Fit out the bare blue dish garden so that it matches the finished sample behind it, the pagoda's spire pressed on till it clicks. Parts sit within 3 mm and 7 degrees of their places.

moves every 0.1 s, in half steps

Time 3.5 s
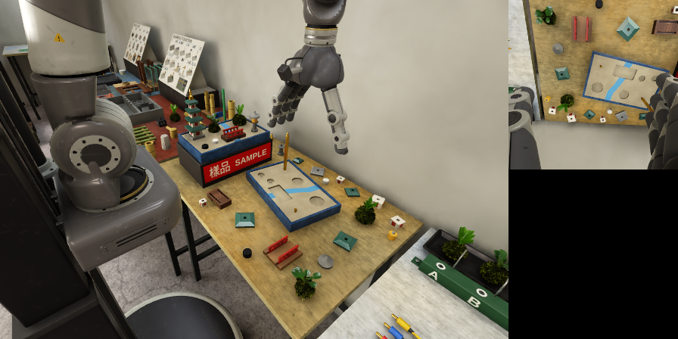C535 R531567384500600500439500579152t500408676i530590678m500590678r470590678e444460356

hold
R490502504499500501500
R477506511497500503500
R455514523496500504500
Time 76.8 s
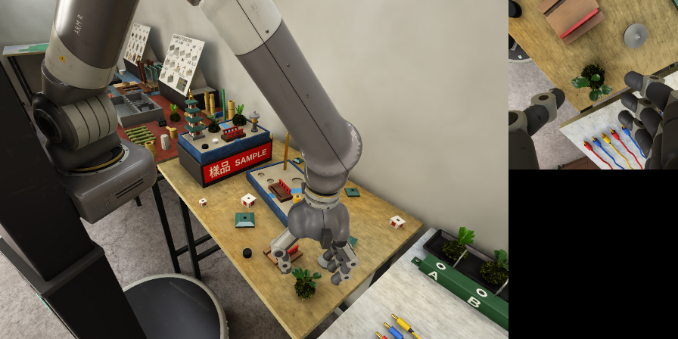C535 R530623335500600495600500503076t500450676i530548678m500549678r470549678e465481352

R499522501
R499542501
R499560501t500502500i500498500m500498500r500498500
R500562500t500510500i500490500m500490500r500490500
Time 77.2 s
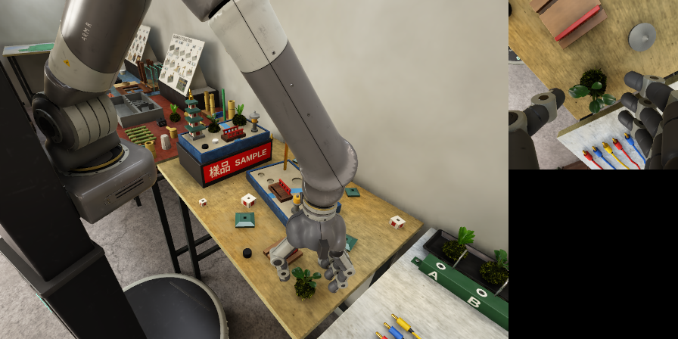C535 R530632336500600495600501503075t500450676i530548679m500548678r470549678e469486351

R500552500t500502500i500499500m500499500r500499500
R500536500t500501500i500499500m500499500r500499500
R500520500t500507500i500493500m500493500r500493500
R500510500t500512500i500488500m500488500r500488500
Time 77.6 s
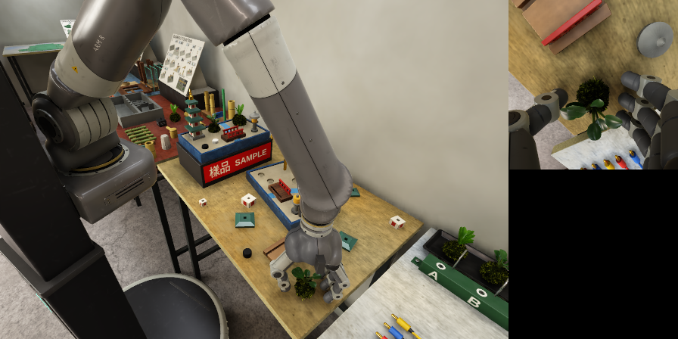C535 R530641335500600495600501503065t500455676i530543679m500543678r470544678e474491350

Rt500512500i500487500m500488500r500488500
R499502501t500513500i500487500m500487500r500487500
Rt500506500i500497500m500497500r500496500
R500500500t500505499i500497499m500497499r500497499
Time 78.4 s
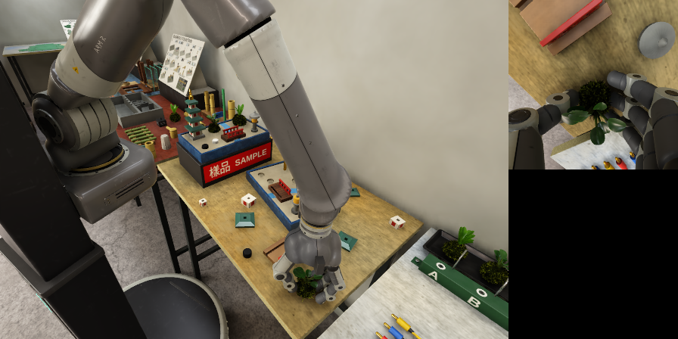C535 R530641336500600495600500503037t500470675i530526678m500530678r470527678e475491350

R500490500
R500478503i500499500r500499500
R497460520500496500500
R496440541500490500500
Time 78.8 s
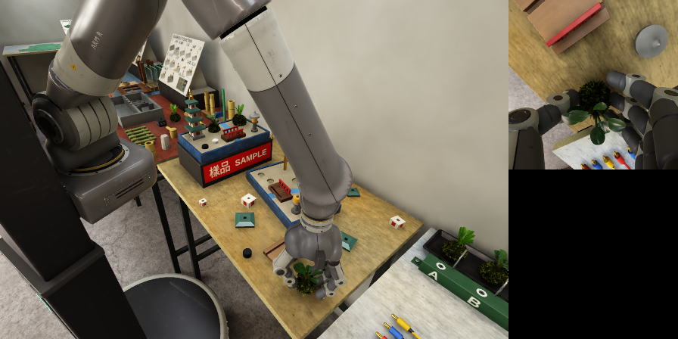C535 R530637337500600495600500504037t500470675i530525678m500530679r470526678e472488351

R492434568500482500500
R489438591500474500500
R486448605500472500500e465464538
R486454610501470501500
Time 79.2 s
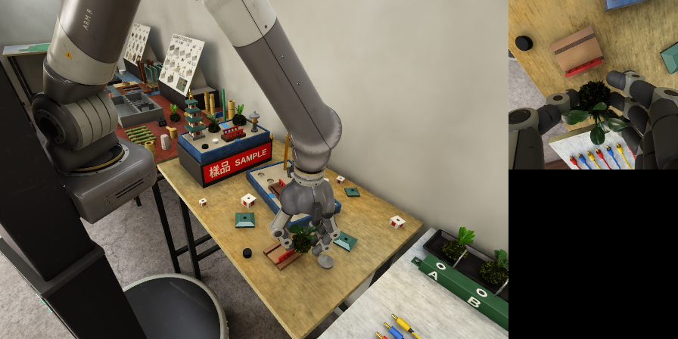C535 R528623356502600495598499522037t500470675i530525678m500530679r470526678e463478360

R486460610501470501500
R485464612501470501500
R486472616500468500500
R490480617500468500500
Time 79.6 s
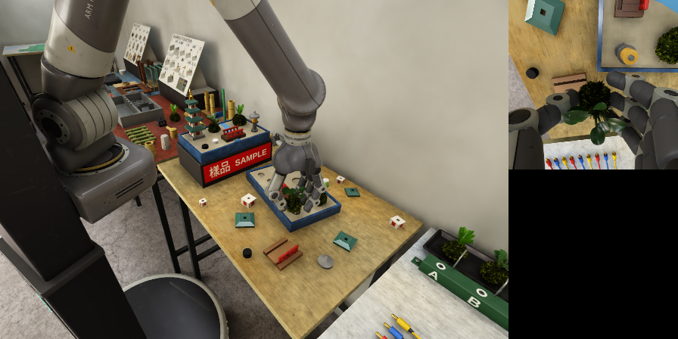C535 R525615381503600496589499545037t500470675i530525678m500530679r470526678e458473370

R495494619501468501500
R503504619501468501500
R514516616500468500500
R526524613500468500500
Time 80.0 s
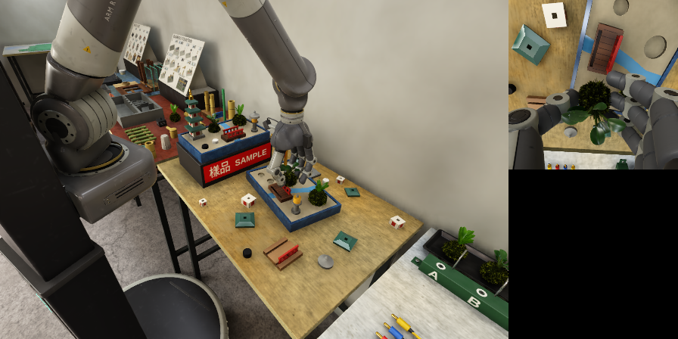C535 R527616407503600496576500565037t500470675i530525678m500530679r470526678e463476379

R537530607501470501500e558546535
R545536599503472500500e562556534
R543546579501476499500e557556534
R531552557501482499500
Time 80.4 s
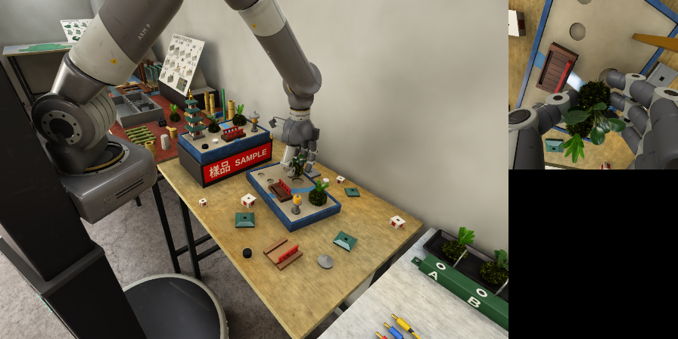C535 R536624429503600497560501580037t500470675i530525678m500530679r470526678e476488387

R518546532501490499500
R511532511
R504518501
hold
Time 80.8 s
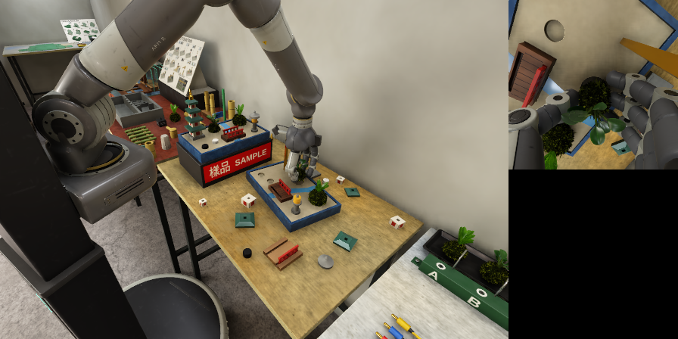C535 R539632433503600497556500583037t500470675i530525678m500530679r470526678e481494390

R499500499
hold
hold
hold
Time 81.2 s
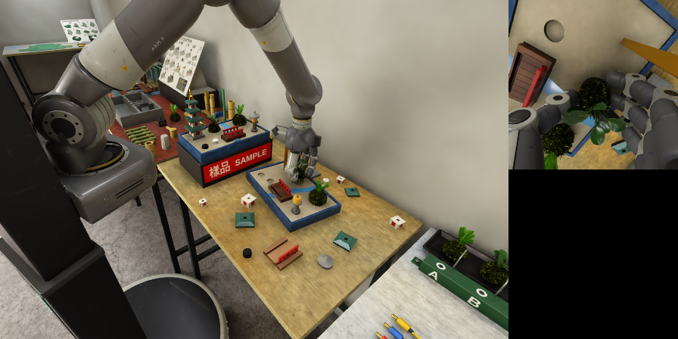C535 R539632433504600497556500583037t500470675i530525678m500530679r470526678e481494390

R500504500
R500510500
R500512500
R503510500t500503500m500495499
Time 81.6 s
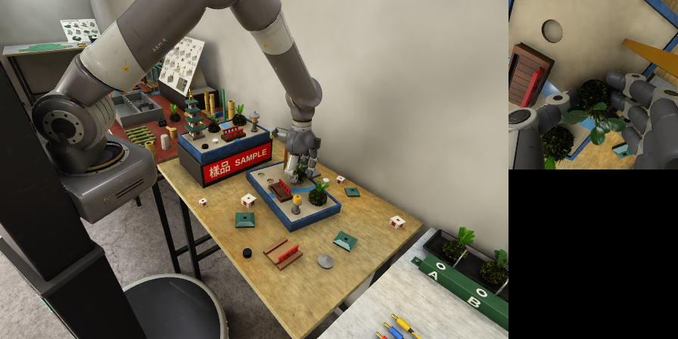C535 R539634433504600497556500583037t500470675i530525678m500530679r470526678e482495391

Rt500501500m500498500
R500502500t500499500i500501500m500501500r500501500
Rt500498500i500503500m500502500r500503500
Rt500496500i500504500m500503500r500504500
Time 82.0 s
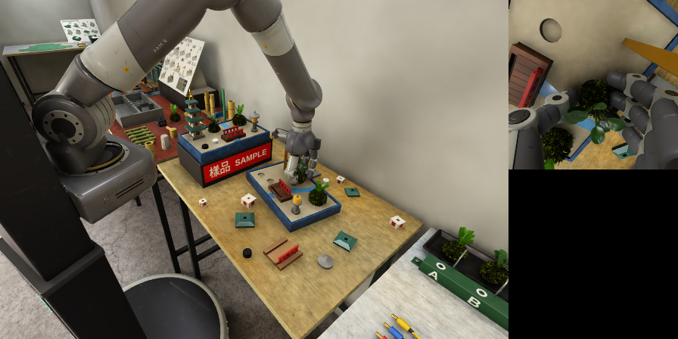C535 R539634433504600497556500583040t500468676i530527678m500532679r470528678e482495391

Rt500495500i500505500m500504500r500505500
Rt500495500i500508500r500506500
Rm500502499r500505500
hold
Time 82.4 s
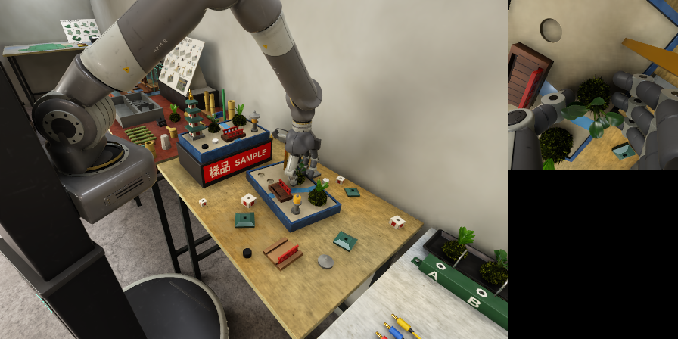C535 R539634433504600497556500583048t500463676i530534678m500535678r470534678e482495391

Rt500497500i500503500m500502499r500504500
R500490500t500489500i500511500m500511500r500511500
R500478500t500486500i500514500m500513500r500514500
R500470500i500511500
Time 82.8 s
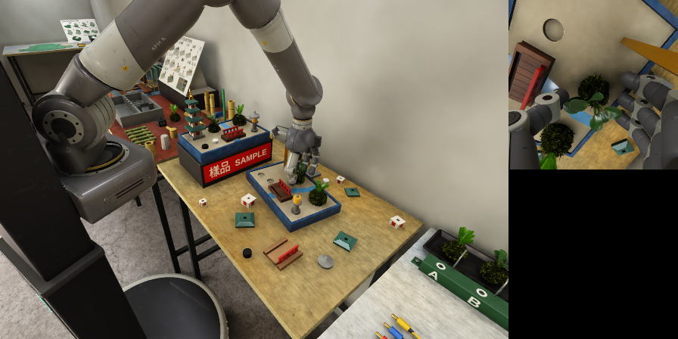C535 R539631433504600498556500583069t500453676i530546678m500545678r470546678e481494390

R500466500
R499456501
R500444500t500499500
R497432494500498500500m500501500
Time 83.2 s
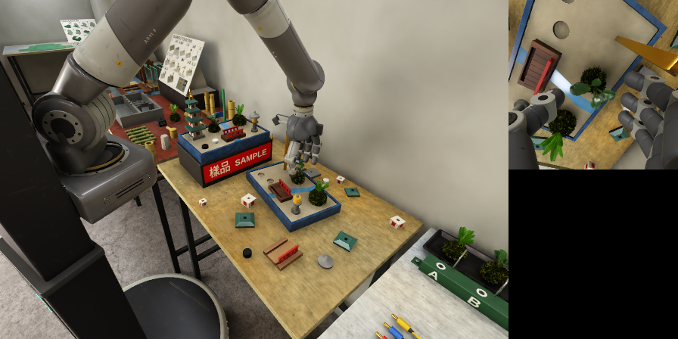C535 R539620433504600498556500583076t500449676i530549678m500548678r470549678e477489389

R497426489500494500500t500503500i500497500m500497500r500497500
R494442466500484500500t500512500i500488500m500488500r500488500
R490468442501474501500t500512500i500488500
R484492414503462503500t500512500i500488500m500488500r500488500e479478434
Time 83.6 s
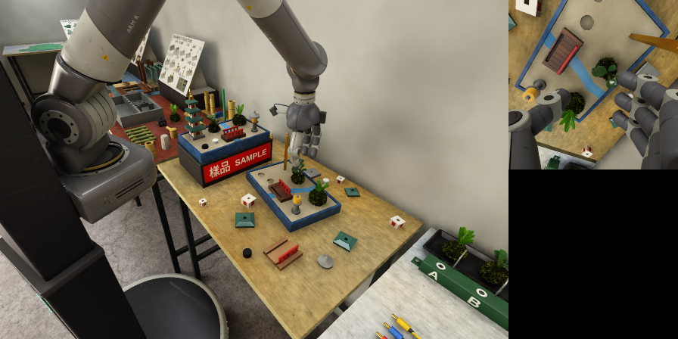C535 R537610424505600499542499591056t500459676i530538678m500538678r470539678e469481382

R480506393504452501500t500512500i500488500m500488500r500488500e479482419
R477514384504446501500t500512500i500488500m500488500r500488500e479488417
R477516381504444501500t500512500i500488500m500488500r500488500
R479516383503446503500t500512500i500488500m500488500r500488500
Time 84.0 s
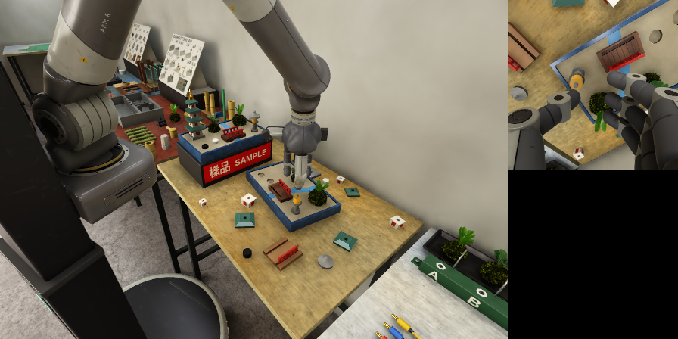C535 R531613398503600504502496600028t500472676i530524678m500524678r470524678e464478364

R479516383503446503500t500503499i500499500m500499500r500499500
R477522384501446504500t500506498i500497499m500498499r500498499
R477528387501446504500t500502500i500499500m500499500r500499500
R480538393501448504500t500503500i500497500m500497500
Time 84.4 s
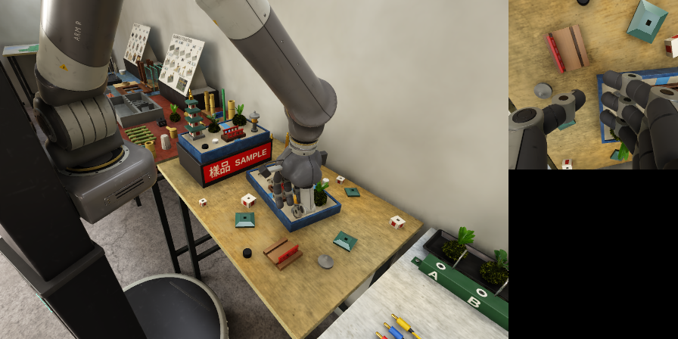C535 R526618373498600507462493592019t500478675i530520678m500520678r470521678e460480348

R481548400501454504500t500503500i500497500m500497500r500497500e504526442
R486556421500464503500t500501500i500498500m500498500r500498500e514528460
R491558449500476500500r500499500e523532472
R496548476500488500500t500503499i500498499m500498499r500498499
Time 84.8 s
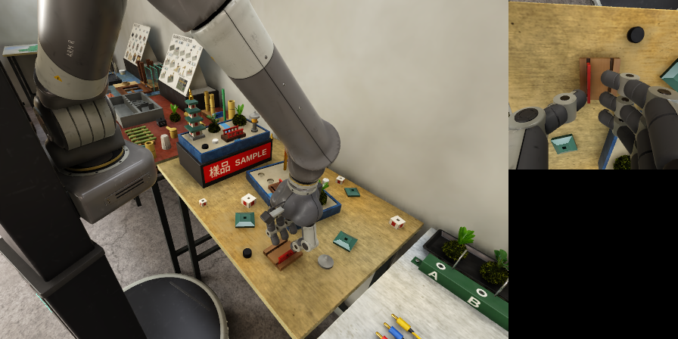C535 R523630358495600508441491580016t500479675i530518678m500518678r470519678e462486337

R499532490499496501500t500499500i500500501m500501500r500501500
R499514499t500502500i500499500m500499500r500499500
R499504501t500503500i500499500m500499500r500499500
Rt500503499i500498499m500498500
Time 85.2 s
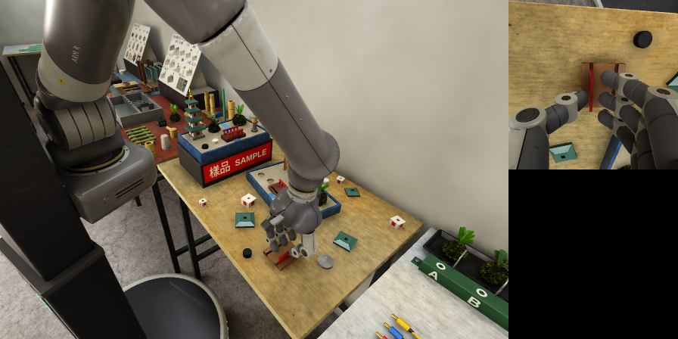C535 R522634357494600507440491580012t500481675i530517678m500517677r470518677e465489336

Rt500499501i500501500m500500501r500499501
Rt500500501i500499500m500500501r500500501
R501510501500498500500t500498501i500501500m500501500
R500522503
R499522501
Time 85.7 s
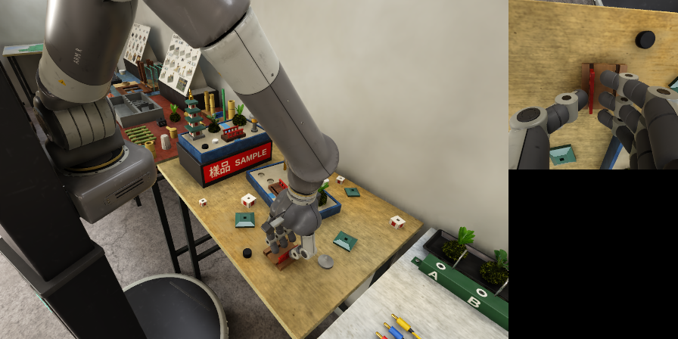C535 R523636357494600507440491579013t500481676i530517678m500517678r470518678e466490336

R500516500t500503500i500498500m500497500r500496499
R500508500t500505500i500496500m500496500r500494499
R500504500m500495500r500495500
Rt500505500i500496500m500495500r500496500
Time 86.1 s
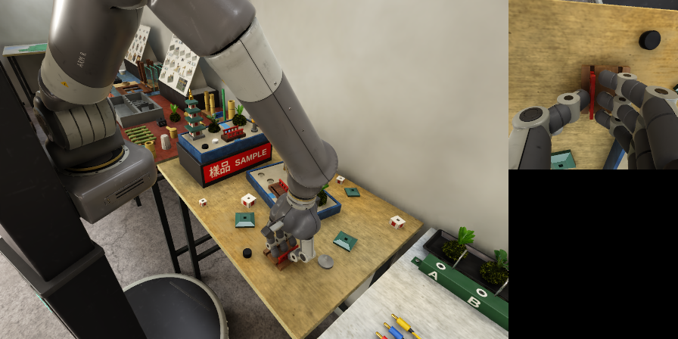C535 R522638357494600507440491579007t500484676i530514678m500514678r470513678e468492336

Rt500505500i500496500m500495500r500496500
Rt500505500i500496500m500495500r500495500
Rt500499500i500496500m500501500r500499500
Rt500503498i500500499m500499499
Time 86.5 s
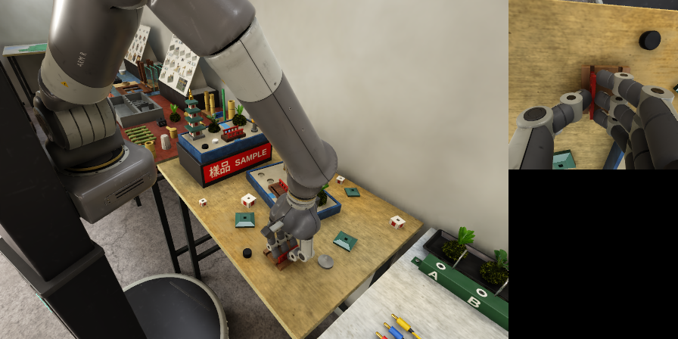C535 R522638357494600507440491579002t500486677i530511678m500511679r470511679e468492336

Rt500506497i500499499m500497498r500498498
R500500500t500508496i500499499m500496498r500497498
R500488500t500507497i500498499m500496499
R499474501i500497499
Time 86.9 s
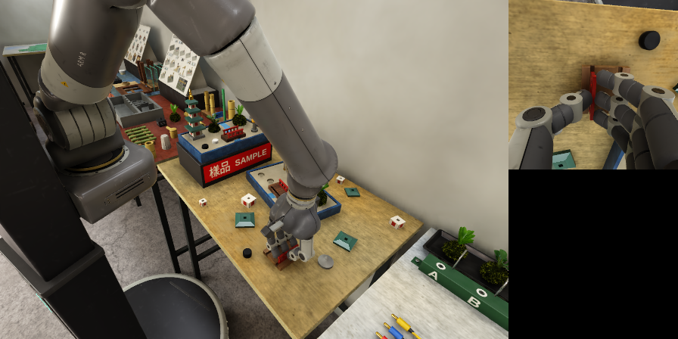C535 R522637357494600507440491579001t500487675i530512678m500511678r470511678e467491336

R494456506501506499500
R487442516500514500500e465456527
R475448534500532500500e465448552
R462464555500550500500
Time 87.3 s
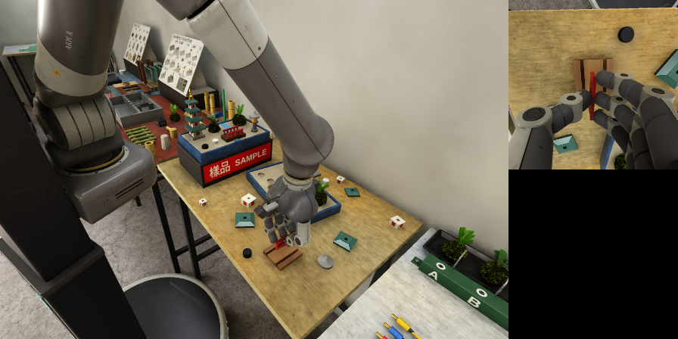C535 R519627361496600507451492587001t500487675i530512678m500511678r470511678e460482342

R456478567499560501500
R456486572499566501500
R465490575501570501500
R476490578501570501500
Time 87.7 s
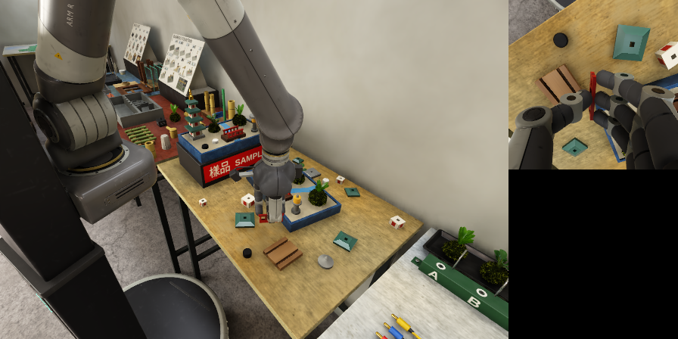C535 R511623377500600508498492600001t500487675i530512678m500511678r470511678e455474356

R487490578500570500500
R496490581501570501500
R506490582501570501500
R517490579501570501500
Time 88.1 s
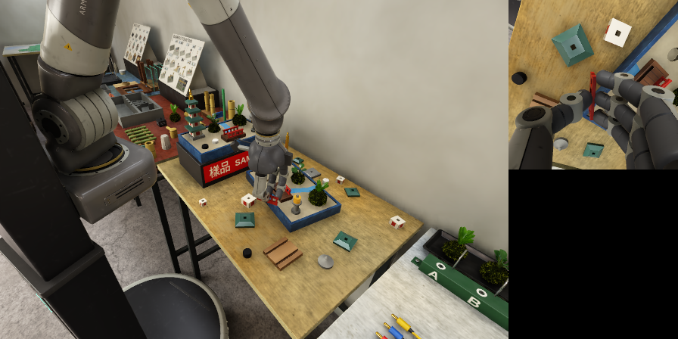C535 R510621395504600507550492586001t500487675i530512678m500511678r470511678e454471371

R526494579501568501500
R530498575500562500500
R527512561500550500500
R523528545501538501500
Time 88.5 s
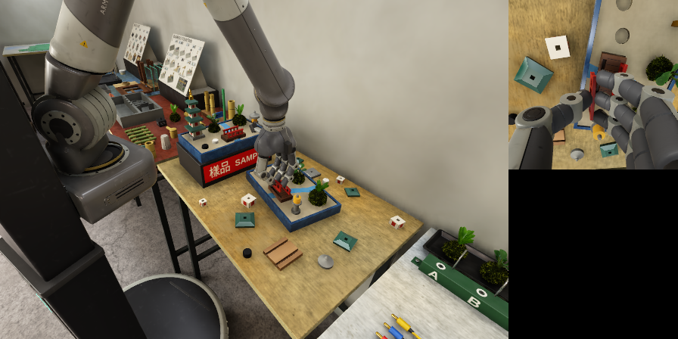C535 R517621411506600505583493555001t500487675i530512678m500511678r470511678e458473384

R514534525500522500500
R506528508499510499500
R499516501
R499504501501500499500
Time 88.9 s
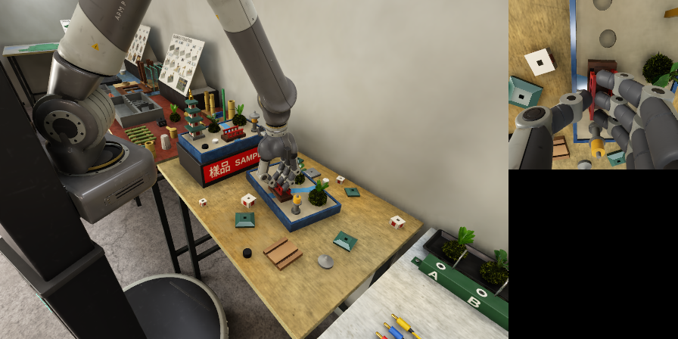C535 R518627414506600504589493545001t500487675i530512678m500511678r470511678e463477388

hold
hold
R494504497499498482500
R489508497500496466500
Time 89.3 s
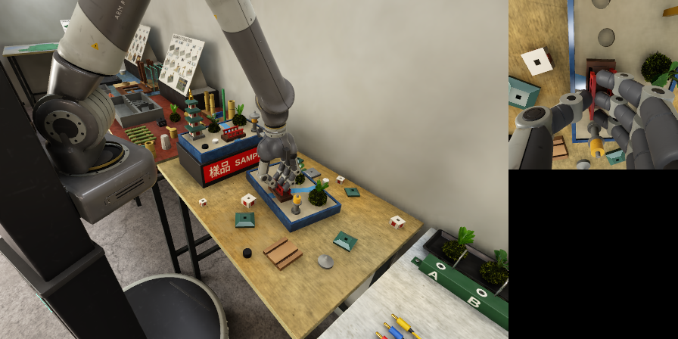C535 R519627414511599504588488545001t500487675i530512678m500511678r470511678e461476390

R487506501501496476500
R496506501e496498510
R504506501497500506500e511506497
R504504504494502514500e521510490
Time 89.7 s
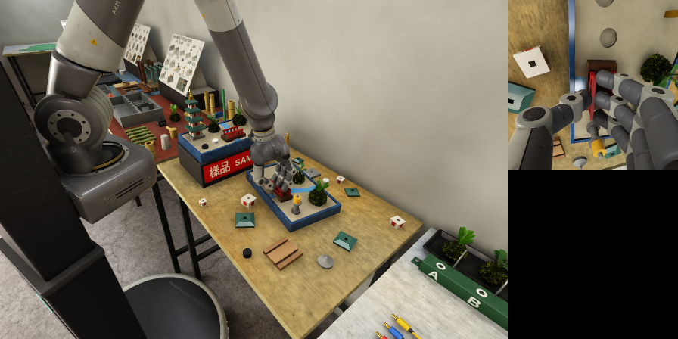C535 R517629414520598504586481547001t500487675i530512678m500511678r470511678e459475393

R504504501499502518500
R506506497507500518500
R504506496507500513500
R500506497
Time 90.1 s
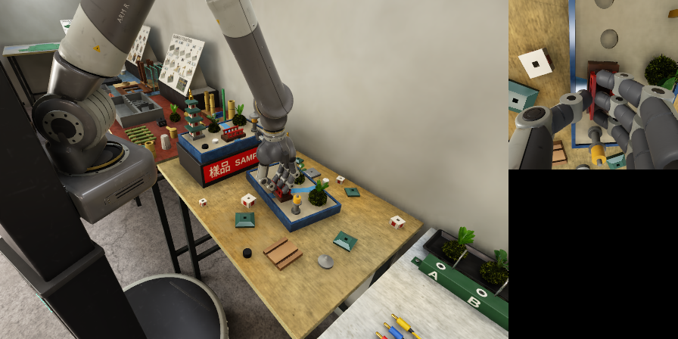C535 R518630414508600506588490546001t500487675i530512678m500511678r470511678e465478386

hold
R500502500
hold
hold
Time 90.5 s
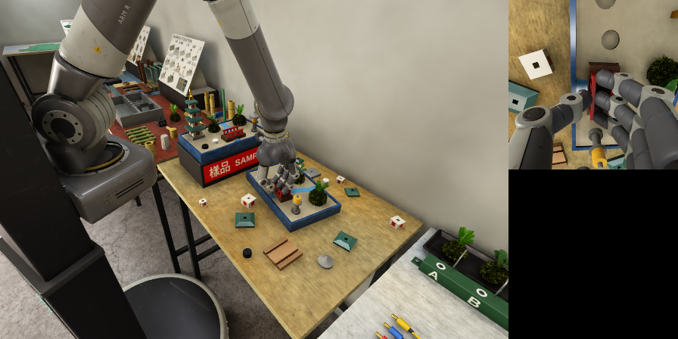C535 R518631414508600506588490546001t500487675i530512678m500511678r470511678e465478386

R500500500t500504499r500498500
Rt500501500i500499500m500499500r500499500
Rt500499500i500501500m500501500r500501500
Rt500499500i500502500m500502500r500502500
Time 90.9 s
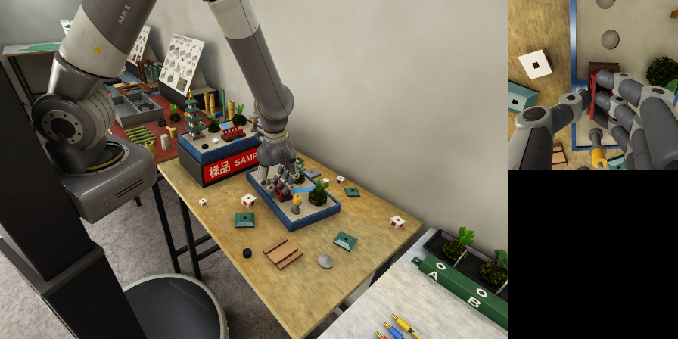C535 R518631414508600506588490546002t500486676i530512678m500512678r470511678e465478386

hold
hold
R500496500
R500480497500496500500
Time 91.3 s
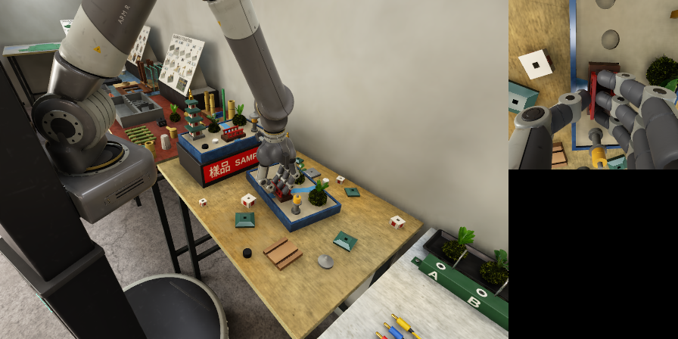C535 R518630414508600506588490546004t500485676i530513678m500513678r470513678e465478386

R500462497500488500500
R501448496500472500500m500501500
R504442493499462501500t500499500
R504452493499466501500r500501500
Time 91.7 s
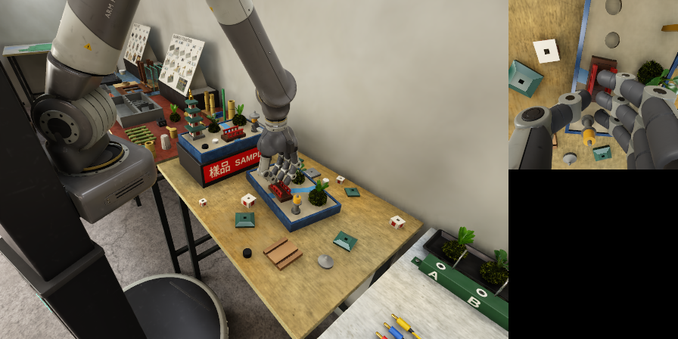C535 R518620413507600507578491562005t500485676i530514678m500514678r470513678e459474381

R501470496499478501500
R500486497499490501500t500499500
hold
hold
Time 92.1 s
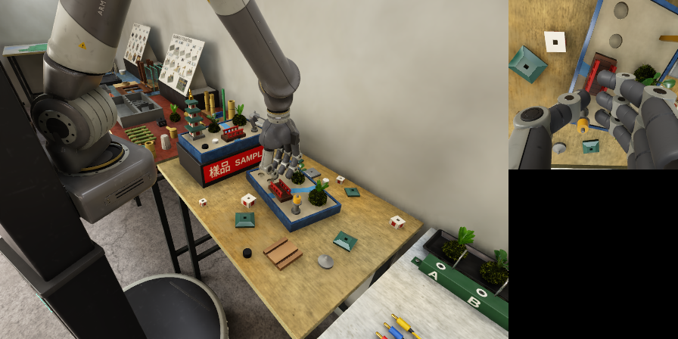C535 R519615412506600507571491570007t500484676i530514678m500514678r470514678e457472379

hold
Rt500496502i500506502m500504501r500506502
Rt500478507i500525506m500522506r500525506
Rt500454507i500574500m500549506r500574500
Rt500435499i500596482m500564499r500595482
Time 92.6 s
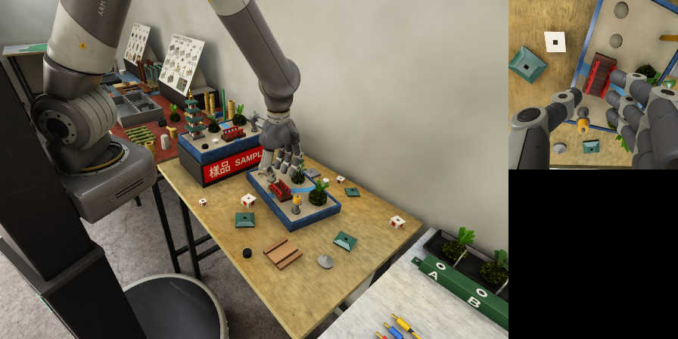C535 R519616412505600507571492570049t500464682i530545685m500537685r470545685e457472379

Rt500446495i500577474m500553493r500577474
Ri500540478m500531493
Rt500481494i500515488r500516487
Rt500491496i500507494
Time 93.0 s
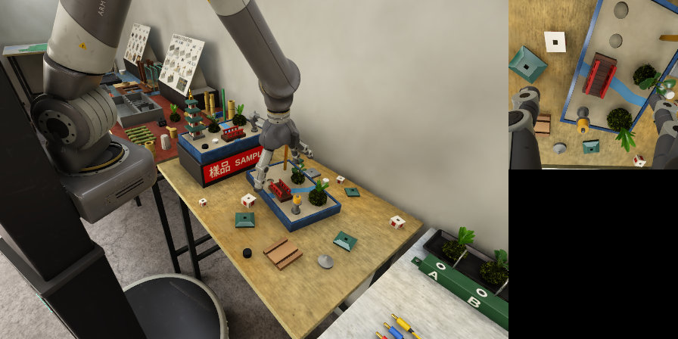C535 R519616412505600507571491570152t500412678i530621660m500590679r470621660e457472379

Rt500495498
R501490501500498500500t500506499m500492500
R504474501500496500500t500511500m500488500
R518464504500490500500t500510499m500490499r500501500
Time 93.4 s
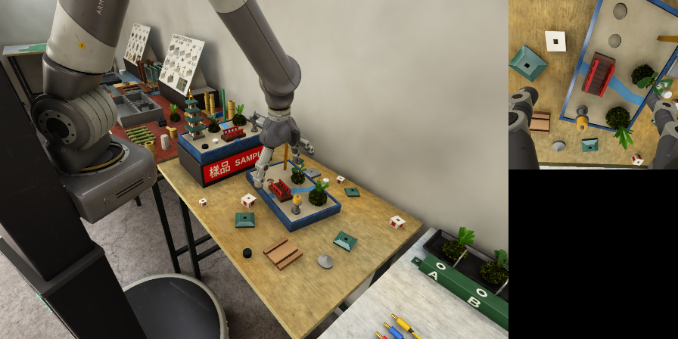C535 R519613413505600507570491571144t500415677i530624657m500582679r470624657e455471378

R537464508500478500500t500509499m500490499
R552474513499468501500t500507499m500490499
R562488514499464501500t500507500m500489500
R566498515499462501500t500507500m500488500
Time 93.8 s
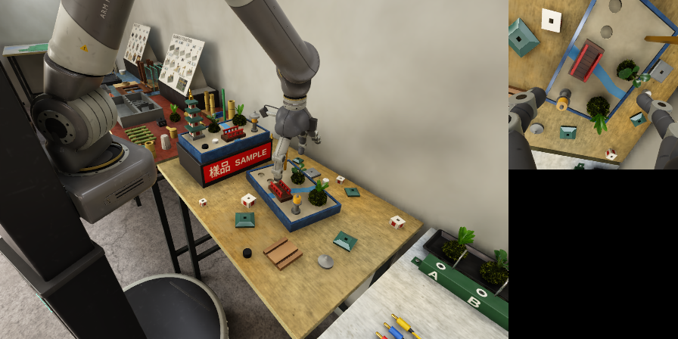C535 R530607415503600507553492584121t500425676i530624657m500569678r470625657e460474377

R568502514497462500500t500507500m500488500
R568504514497460500500t500507500m500488500
R565502517499460499500t500508500m500488500
R564502518499462499500t500508500m500488499
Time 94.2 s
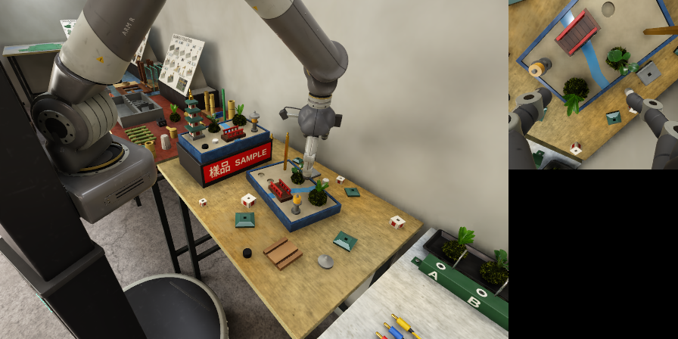C535 R545608418501600506525494597098t500433676i530624657m500554678r470625657e472483376

R562506523499462499500t500509499m500488493
R558514530499462499500t500510500m500488488
R551522537499462499500t500510500m500487485
R540530542499466499500t500510500m500489489
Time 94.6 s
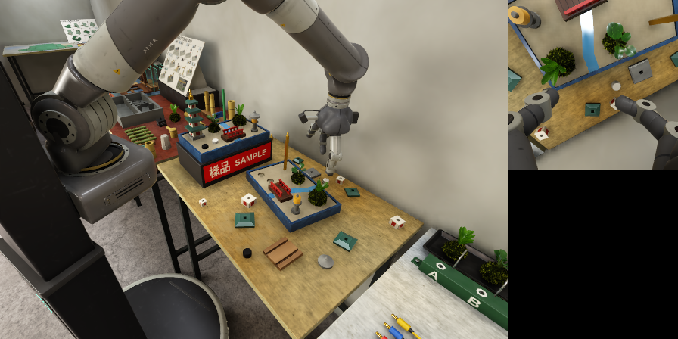C535 R558611424499600504495495600070t500443676i530624657m500537666r470625657e483494379

R531538545499470499500t500509498m500490494
R524546544499474499500t500511491m500497498
R517552542500476497500t500512486m500496499
R513554538500480497500t500512485m500497500
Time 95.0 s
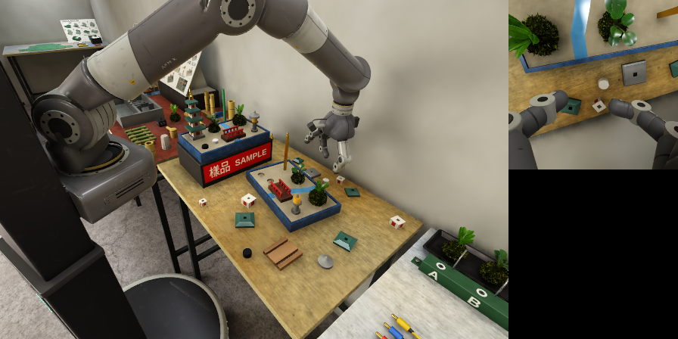C535 R564621433498600503474497596048t500457668i530624657m500529660r470625657e491505385

R511556534500484497500t500511489
R509562525500488497500t500508495
R506564520501492499500t500507499
R503554511501494499500t500495504i500500501m500498499
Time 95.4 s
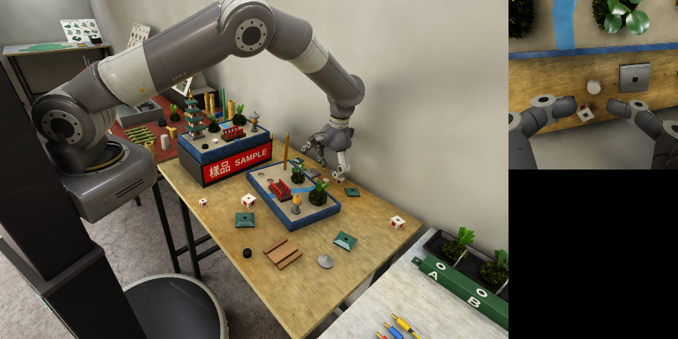C535 R566634439498600503464497593034t500469657i530624657m500526660r470625657e496516390

R500540506t500498502i500497503m500495498r500497503e511526500
R500522503t500503499i500500501m500501500r500499500
R500508500i500501499m500502501r500500499
R500500500500500500500r500502498
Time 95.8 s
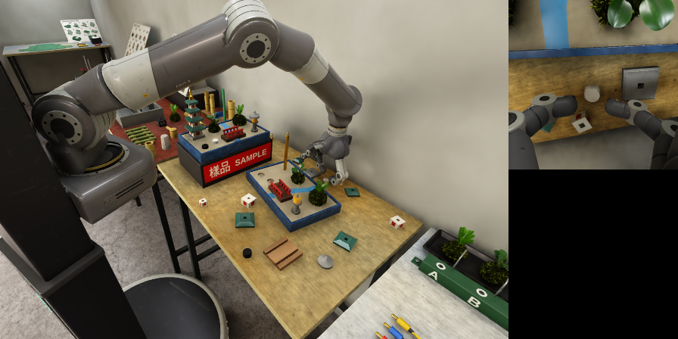C535 R566640440499600503463497593032t500470658i530624657m500525660r470623658e497520390

hold
Rt500501500i500503497
R497506500
R497518500
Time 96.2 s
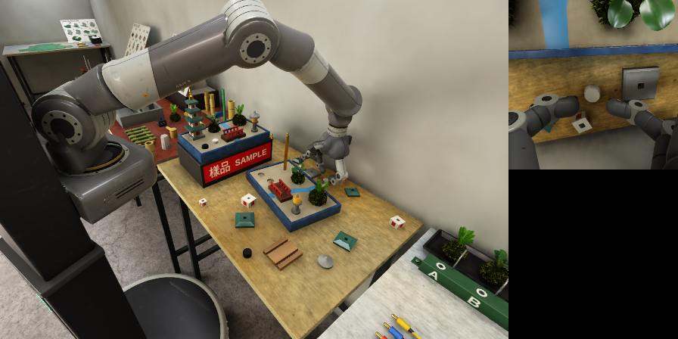C535 R566640440499600503463497593031t500471658i530622660m500526660r470625657e497520390

R500524500
R501520501
R500512500
hold
